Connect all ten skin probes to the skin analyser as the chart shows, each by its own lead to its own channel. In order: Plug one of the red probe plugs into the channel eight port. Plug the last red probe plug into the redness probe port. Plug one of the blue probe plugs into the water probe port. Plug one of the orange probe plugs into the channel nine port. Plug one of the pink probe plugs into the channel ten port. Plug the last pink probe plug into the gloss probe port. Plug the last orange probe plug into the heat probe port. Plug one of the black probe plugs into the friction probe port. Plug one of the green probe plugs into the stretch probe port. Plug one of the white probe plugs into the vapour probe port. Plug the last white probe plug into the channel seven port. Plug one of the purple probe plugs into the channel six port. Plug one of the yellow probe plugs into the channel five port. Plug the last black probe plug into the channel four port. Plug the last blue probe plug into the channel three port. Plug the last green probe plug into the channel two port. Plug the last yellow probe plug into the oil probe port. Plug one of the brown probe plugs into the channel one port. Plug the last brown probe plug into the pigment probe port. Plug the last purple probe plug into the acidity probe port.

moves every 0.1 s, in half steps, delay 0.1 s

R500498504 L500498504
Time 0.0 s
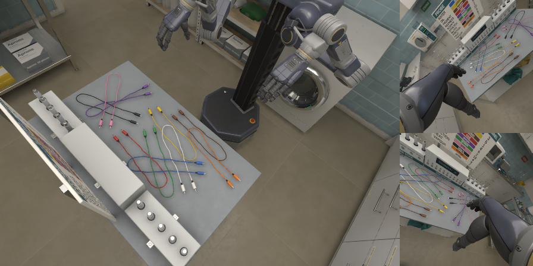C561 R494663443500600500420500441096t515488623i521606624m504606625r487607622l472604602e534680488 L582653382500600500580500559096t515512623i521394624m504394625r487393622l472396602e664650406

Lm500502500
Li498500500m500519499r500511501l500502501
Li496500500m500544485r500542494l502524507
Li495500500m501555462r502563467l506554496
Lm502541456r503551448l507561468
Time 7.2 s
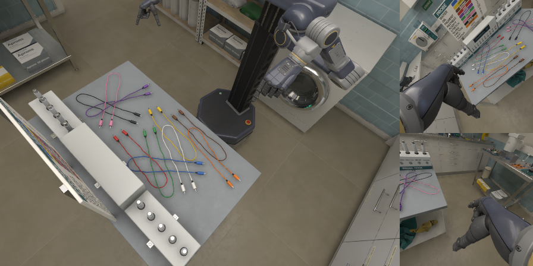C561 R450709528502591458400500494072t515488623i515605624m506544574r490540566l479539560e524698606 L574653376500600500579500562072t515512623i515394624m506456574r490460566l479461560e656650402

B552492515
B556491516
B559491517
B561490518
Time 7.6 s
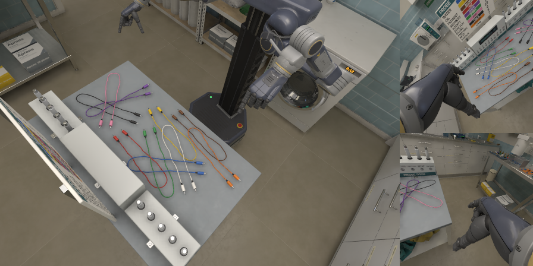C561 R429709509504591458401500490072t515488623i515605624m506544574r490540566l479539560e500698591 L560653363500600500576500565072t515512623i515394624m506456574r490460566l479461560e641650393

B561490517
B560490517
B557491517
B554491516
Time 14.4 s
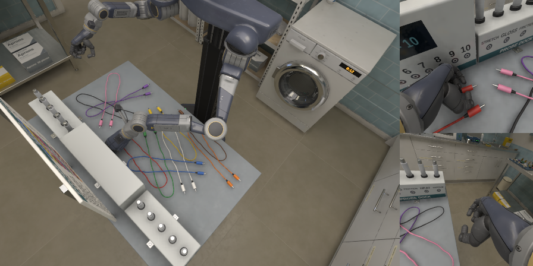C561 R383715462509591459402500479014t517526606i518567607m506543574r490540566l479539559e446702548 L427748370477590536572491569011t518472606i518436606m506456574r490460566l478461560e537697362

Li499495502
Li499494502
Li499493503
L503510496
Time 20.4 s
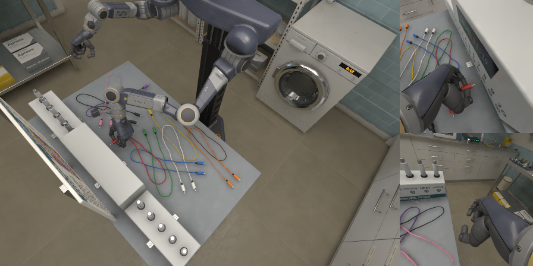C561 R383716462509591459402500479014t517526606i518567607m506543574r490540566l479539559e446703548 L431737362454588485429475566002t518466606i518442607m506455563r490457556l478458551e510694376

hold
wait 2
Lt500497498
hold
hold
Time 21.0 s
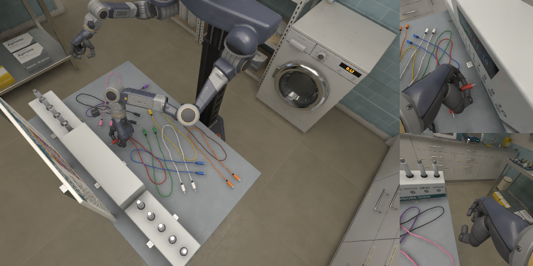C561 R383716462509591459402500479014t517526606i518567607m506543574r490540566l479539559e446703548 L431737362454588485429475566002t518466606i518442607m506455563r490457556l478458551e510694376

hold
hold
hold
hold
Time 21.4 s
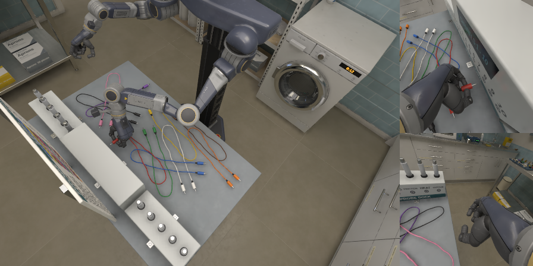C561 R383716462509591459402500479014t517526606i518567607m506543574r490540566l479539559e446703548 L431737362454588485429475566002t518466606i518442607m506455563r490457556l478458551e510694376

L499496494504496498500
L493492486505494497500
L490494485505496497500
L491498487
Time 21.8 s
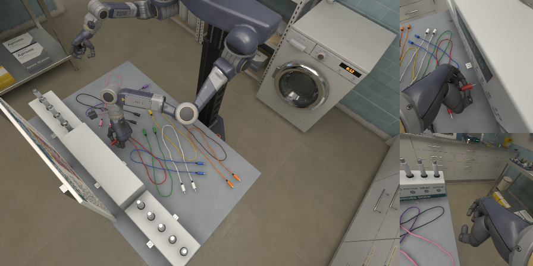C561 R383716462509591459402500479014t517526606i518567607m506543574r490540566l479539559e446703548 L430736360456589486427474564002t518466606i518442607m506455563r490457556l478458551e509693376

L491498487
L493498490499500503500
L494498492499498503500
L496498493500496500500
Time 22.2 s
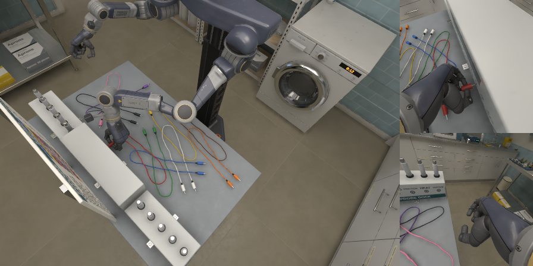C561 R383716462509591459402500479014t517526606i518567607m506543574r490540566l479539559e446703548 L428736358456589486427474563002t518466606i518442607m506455563r490457556l478458551e507691377

hold
Lt500496498i501507496
Lt501494498i502508496
L501498497t501493497i502509495
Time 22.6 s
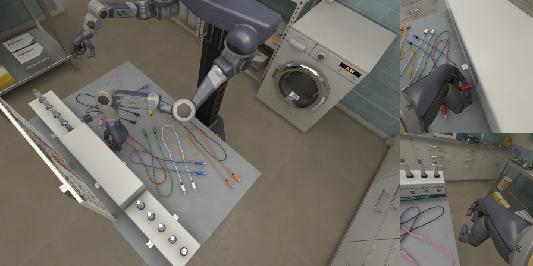C561 R383716462509591459402500479014t517526606i518567607m506543574r490540566l479539559e446703548 L427736357457589486426474562002t517466606i518442607m506455563r490457556l478458551e506690378

Lt502490495i503512493
L497498495498494501500t502483491i503517488
L494498492500490500500t503481490i504519487
L493496490500488500500t503480489
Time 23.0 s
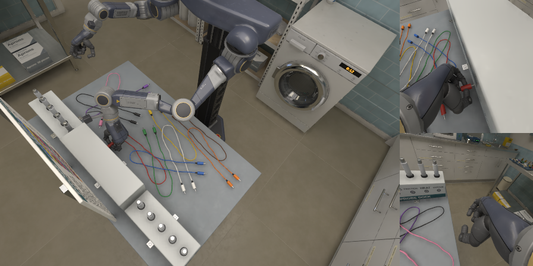C561 R383716462509591459402500479014t517526606i518567607m506543574r490540566l479539559e446703548 L427736357457589484424474560001t516465605i519443607m506455563r490457556l478458551e505690378

L494498492500486500500i504520486
L495496489499488503500t504481489
L494496488499490503500
L493496486498490501500
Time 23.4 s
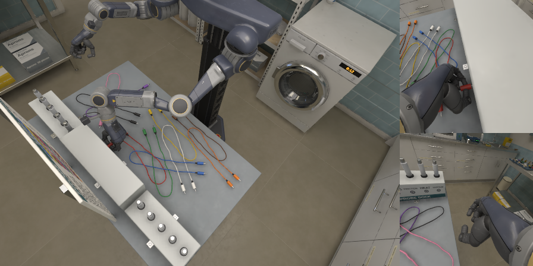C561 R383716462509591459402500479014t517526606i518567607m506543574r490540566l479539559e446703548 L426736356459589480419474552001t515465605i519442607m506455563r490457556l478458551e501688381

L491496487498492501500
L490496485498494501500
L494496488
L495496489501498502500
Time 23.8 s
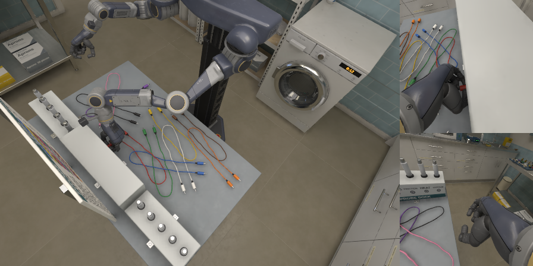C561 R383716462509591459402500479014t517526606i518567607m506543574r490540566l479539559e446702548 L425736355460589478416475549001t513464605i519442608m506455563r490457556l478458551e499686383

L495496489501500502500
L498496492498506501500
L502496495498510501500t508481490
L506498499501516502500
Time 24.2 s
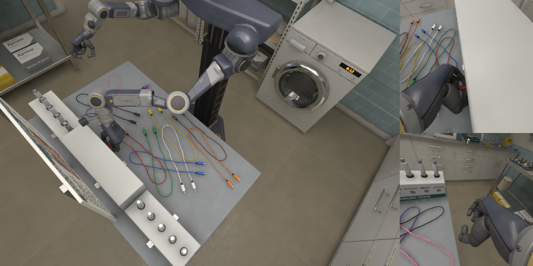C561 R383716462509591459402500479014t517526606i518567607m506543574r490540566l479539559e446702548 L425736355459589479418474551001t514465605i519442608m506455563r490457556l478458551e499686383

L508498503500520500500e524508477
L508498503500514500500
hold
Lt505482489i504518487
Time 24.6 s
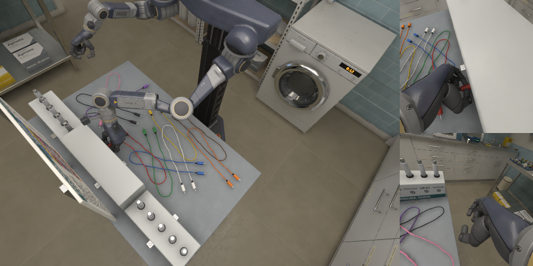C561 R383716462509591459402500479014t517526606i518567607m506543574r490540566l479539559e446702548 L425736355457589484424474559001t516465606i519443608m506455563r490457556l478458551e503688379

Lt505486493i503514491m500499499r500499499
Lt503491496i501510494l500499499
Lt501497499i501504499m500500499r500500499l500500499
Lt499501500i501500500m500501501r500501500l500500501
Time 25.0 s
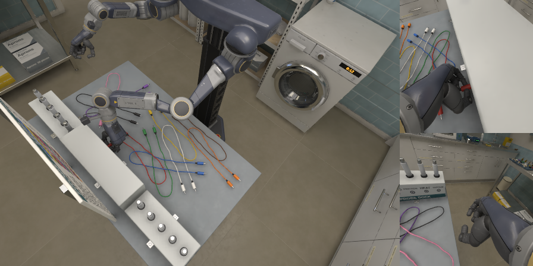C561 R383716462509591459402500479014t517526606i518567607m506543574r490540566l479539559e446703548 L426736355457589484424474559002t517466606i518443608m506454562r490456555l478458550e504688379

Lt499502500i500498500l500501501
Lt500503501i500497499r500500501
Lt500504501i500496500
L503498501t500504500i499494500m500501505r500500503l501502502
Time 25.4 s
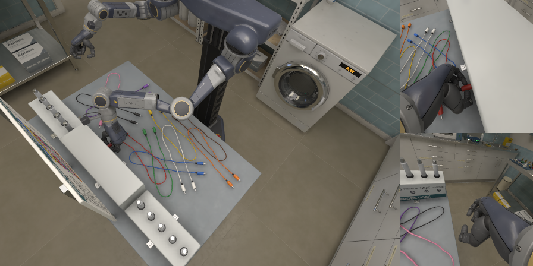C561 R383716462509591459402500479014t517526606i518567607m506543574r490540566l479539559e446703548 L426736356457589484424474559007t517469607i519440608m506455563r490457556l478459551e504688379

Lt501501499m500501507r500501504l501503503
Li499498500m500501507r500502507l501501505
Lm500500506r500501504l501500503
Lr499499503l500500502
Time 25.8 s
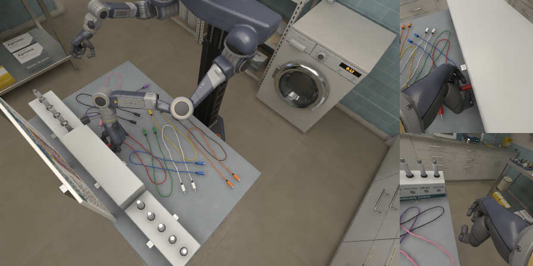C561 R383716462509591459402500479014t517526606i518567607m506543574r490540566l479539559e446703548 L426736356457589484424474559010t517471607i518435608m506457570r490459562l479461555e504688379

Lm500500503r500500502l500500502
Lr500500502
L504496500
L504492500r500501501l500500502
L508482498r500501501
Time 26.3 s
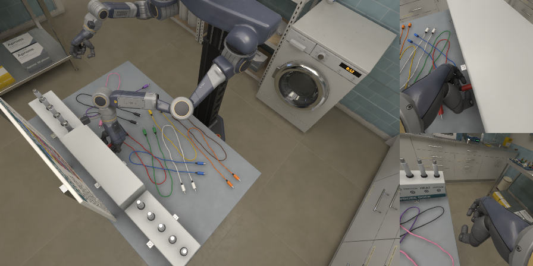C561 R383716462509591459402500479014t517526606i518567607m506543574r490540566l479539559e446703548 L426735356457589484424474559009t517470606i518435608m506457574r490458564l478461558e504688378

L513472498500504500500
L515468503497512499500r500501501l501500501
L517470507496520497500
L517480512496528497500
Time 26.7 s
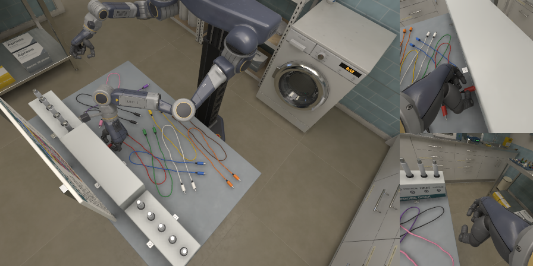C561 R383716462509591459402500479014t517526606i518567607m506543574r490540566l479539559e446703548 L427730356457589485426474562009t517470606i518435608m506457574r490460565l478461559e506688376

L516486514496534497500
L516492514494536496500
L518498513494536496500e533506477
L516500514495536498500e533504477
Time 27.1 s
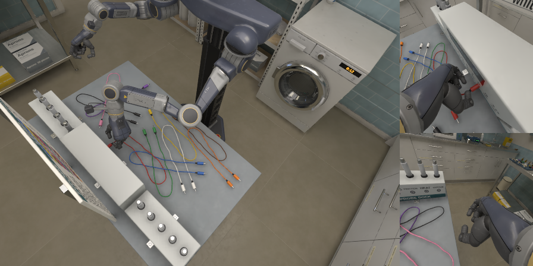C561 R383716462509591459402500479014t517526606i518567607m506543574r490540566l479539559e446703548 L431727359456590493445480581009t517470606i518435608m506457574r490460566l479461560e514690370

L517498516495536498500
L517498516495536498500
L516500514495536498500
L518500513495536498500
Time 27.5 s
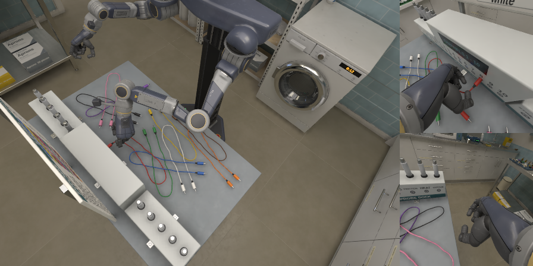C561 R383716462509591459402500479014t517526606i518567607m506543574r490540566l479539559e446703548 L434727362457590500466483593009t517470606i518435608m506457574r490460566l479461560e520692366

L516498514494536501500
L516498514494536501500e538502483
L516498514494534501500e537496481
L515498512494534501500
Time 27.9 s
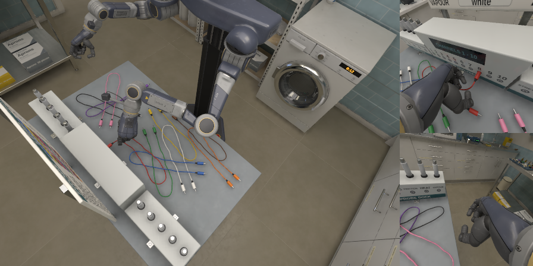C561 R383716462509591459402500479014t517526606i518567607m506543574r490540566l479539559e446703548 L437727366458591508493488599009t517470606i518435608m506457574r490460566l479461560e529693363

L515498512494534501500
L516500514495534503500
L516500514495534503500
L516500514495534503500
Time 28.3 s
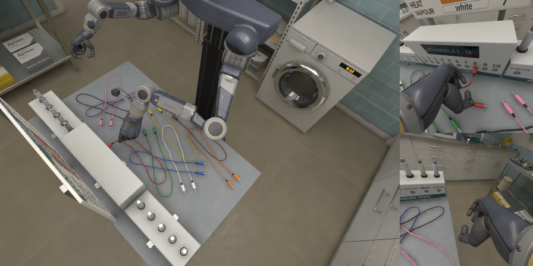C561 R383716462509591459402500479014t517526606i518567607m506543574r490540566l479539559e446703548 L440727369460591514519493598009t517470606i518435608m506457574r490460566l479461560e537694360

L514502515495536503500e542496490
L514506515495536503500e542496490
L515510512497532504500e540500495
L512510510499524503500
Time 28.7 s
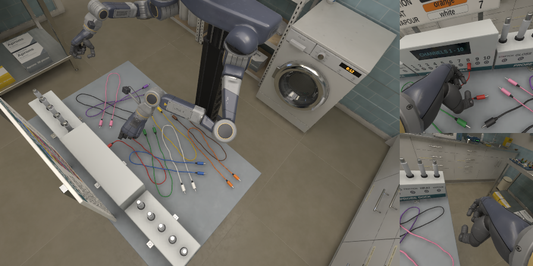C561 R383716462509591459402500479014t517526606i518567607m506543574r490540566l479539559e446703548 L443728372463591520544498590009t517470606i518435608m506457574r490460566l479461560e546694358

L508506507499516503500
L504502504498508501500
hold
hold
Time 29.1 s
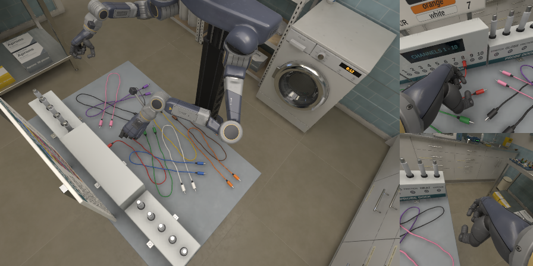C561 R383716462509591459402500479014t517526606i518567607m506543574r490540566l479539559e446702548 L444730374465591523556500583009t517470606i518435608m506457574r490460566l479461560e551694358

hold
L499508503t500503500i500497500
L492520506500502500500
L482536514500504500500
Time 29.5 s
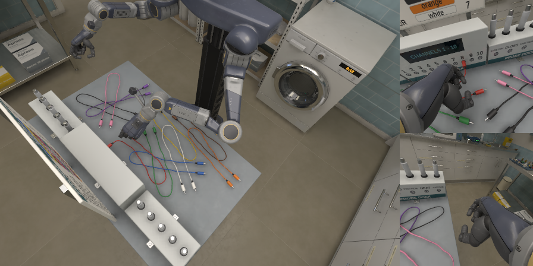C561 R383716462509591459402500479014t517526606i518567607m506543574r490540566l479539559e446702548 L444731374465591523556500583011t517472606i518434608m506457574r490460566l479461560e551695358

L477548516500504500500
L478552518501504502500e481518512
L483548515501504502500
L491540509
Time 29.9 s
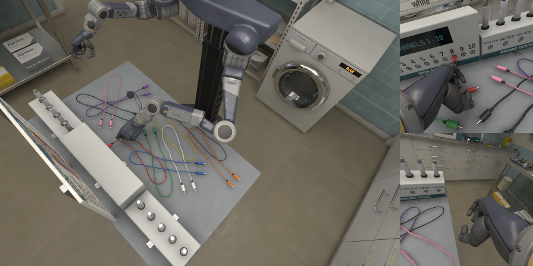C561 R383716462509591459402500479014t517526606i518567607m506543574r490540566l479539559e446703548 L438743378466591525559500581013t518473606i518433608m506457574r490460566l479461560e547699361

L497532504
L501522502
L502512499
hold
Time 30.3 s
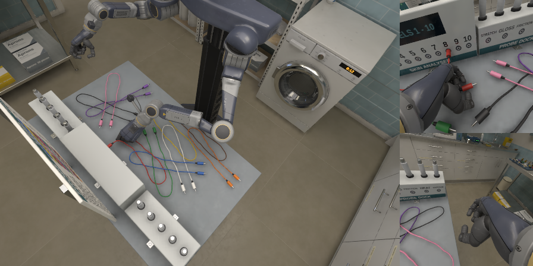C561 R383716462509591459402500479014t517526606i518567607m506543574r490540566l479539559e446703548 L437748379466590525559500581013t518473606i518433608m506457574r490460566l479461560e546702363

hold
Li499500500
L503502501
Lt499501500i499499500
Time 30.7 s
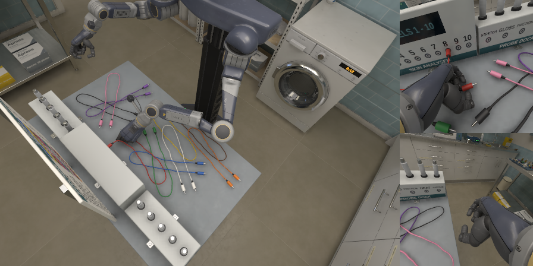C561 R383716462509591459402500479014t517526606i518567607m506543574r490540566l479539559e446703548 L437748379466590525559500581013t518473606i517433608m506457574r490460566l479461560e546702363

hold
Lt499496500i500504500
Lt500496500
Li501505500
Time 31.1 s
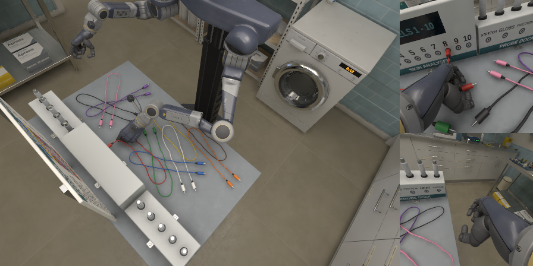C561 R383716462509591459402500479014t517526606i518567607m506543574r490540566l479539559e446703548 L437748379466590525559500581010t517471606i517435608m506457574r490460566l479461560e546702363

Lt500497500i501505500
hold
Li500505500
Lt500498500i500505500
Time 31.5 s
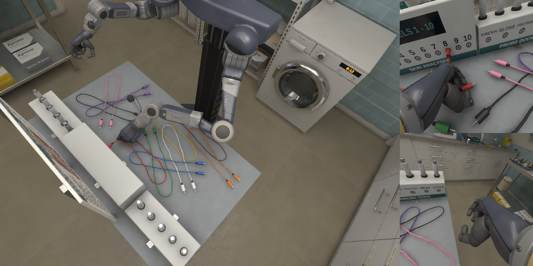C561 R383716462509591459402500479014t517526606i518567607m506543574r490540566l479539559e446703548 L437748379466590525559500581005t518469606i518440607m506457574r490460566l479461560e546702363

Lt499497500
Lt500499500i500501500
Lt500495497i501505497m500500498r500499498l500500498
Lt501490495i502509494m500500497r500500497
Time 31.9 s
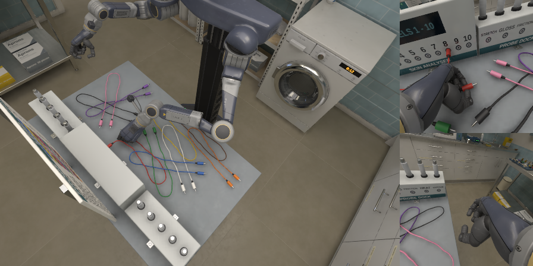C561 R383716462509591459402500479014t517526606i518567607m506543574r490540566l479539559e446703548 L437748379466590525559500581003t518467606i518442607m506457574r490460566l479461559e546702363

Lt501489495i502510494m500500497r500500497l501500497
L503498501t501491497i502510496m500500497r500500497
L503492501t501493497i502509497m500500497r500500497l501500497
L504484498t500496499i501505499m500500497r500500497
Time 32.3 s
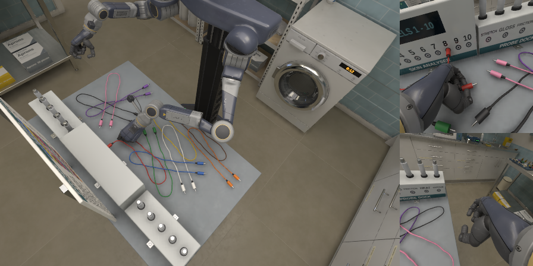C561 R383716462509591459402500479014t517526606i518567607m506543574r490540566l479539559e446703548 L437748379466591525559500581001t518466606i519443607m506457570r490460562l479461557e546702363

L511468490500494500500i500505497m500500497r500500497l500500498
L522456478500488500500m500500497r500500497l500500498e509480487
L536446460502478499500m500500497l500500498
L548438444504470498500
